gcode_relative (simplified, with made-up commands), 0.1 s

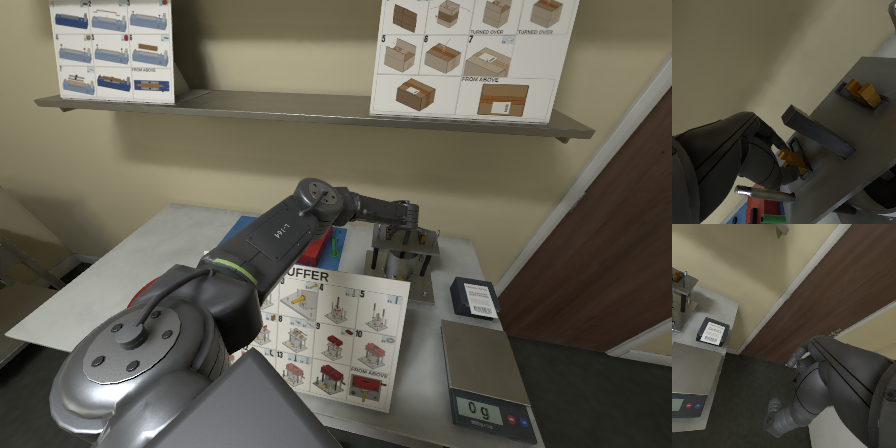R 495 -271 495, -1 0 -100, 100 0 -1, 29, tips 13 10 91, 13 68 91, 6 36 62, -8 34 55, -18 33 50. L 704 302 209, 4 23 -97, -86 -48 -15, 10, tips 13 -23 104, 13 -55 105, 6 -37 53, -9 -36 47, -18 -35 43. Base. Head 41 40. Camera 118 53 758, 58 49 -65, 65 -76 0

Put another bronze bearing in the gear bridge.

T1 G91 G1 X0.3 Y0.4 Z0.0 A0.0 B0.0 C0.0 S29.3
T2 G91 G1 X0.5 Y-1.5 Z2.2 A1.8 B0.2 C0.0 S0.0
